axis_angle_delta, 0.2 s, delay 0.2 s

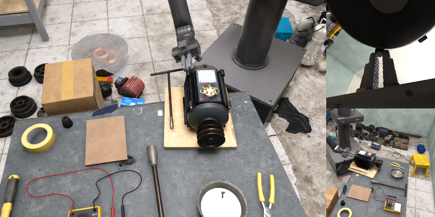R 509 -95 162, 82 57 0, -51 73 45, 9. Camera 1180 293 871, -50 -38 -78, -59 81 -1

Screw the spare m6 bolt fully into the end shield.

position: 0.2 -0.2 -0.3; rotation: 0.82 0.58 0.00 40.9; gripper: 0.7
